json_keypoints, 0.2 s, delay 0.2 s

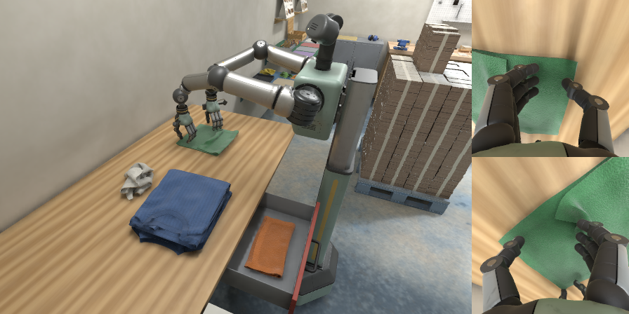R 615 -78 911, -3 1 -100, -84 54 4, 86, tips 0 -53 145, 23 50 146, 0 50 146, -23 50 146. L 678 117 901, -5 0 -100, 100 1 -5, 37, tips 0 28 145, 23 -27 146, 0 -27 147, -23 -27 147. Base. Camera -59 1190 1635, 32 -77 -55, -92 -40 3
{"right": {"points": [619.0, -79.3, 1030.4, 659.7, -105.9, 908.6, 570.2, -49.2, 912.5], "thumb": [0.0, -53.5, 145.1], "index": [23.0, 50.1, 146.4], "middle": [0.0, 50.3, 146.5], "ring": [-23.0, 50.2, 146.5]}, "left": {"points": [683.3, 116.8, 1020.5, 706.1, 117.1, 899.3, 649.2, 116.3, 902.0], "thumb": [0.0, 28.2, 145.0], "index": [23.0, -26.6, 146.4], "middle": [0.0, -26.5, 147.1], "ring": [-23.0, -27.0, 146.7]}, "base": [0.0, 0.0, 0.000]}

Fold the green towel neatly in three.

{"right": {"points": [637.7, -82.1, 1029.7, 674.8, -100.1, 907.9, 591.1, -61.6, 911.6], "thumb": [0.0, -45.7, 145.1], "index": [23.0, 42.7, 146.4], "middle": [0.0, 42.4, 146.4], "ring": [-23.0, 42.5, 146.5]}, "left": {"points": [683.3, 117.0, 1020.5, 706.2, 117.3, 899.3, 649.2, 116.4, 901.9], "thumb": [0.0, 28.3, 145.0], "index": [23.0, -26.7, 146.4], "middle": [0.0, -26.3, 147.1], "ring": [-23.0, -27.2, 146.7]}, "base": [0.0, 0.1, 0.000]}
